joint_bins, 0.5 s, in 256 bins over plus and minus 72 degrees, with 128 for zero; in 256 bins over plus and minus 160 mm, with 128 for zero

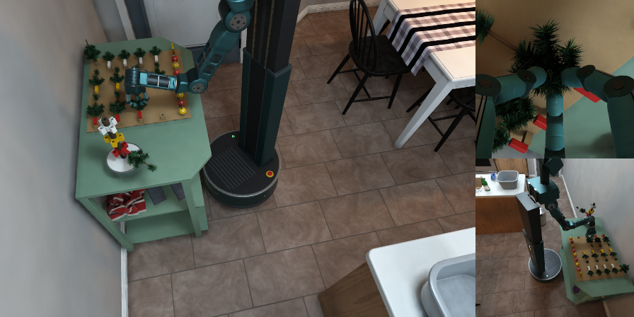R joints 25 23 90 -44 -100 -105, 455 -264 902, 7 -10 -99, 36 93 -6, 19, tips 0 -19 152, 14 8 152, -16 9 152. Torso joints 720. Base. Camera 749 826 2048, -35 -40 -85, -78 63 2

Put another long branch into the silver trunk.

126 130 132 123 123 123 8 128 128 128 128 128 128 128 128 128 128 128 128 128
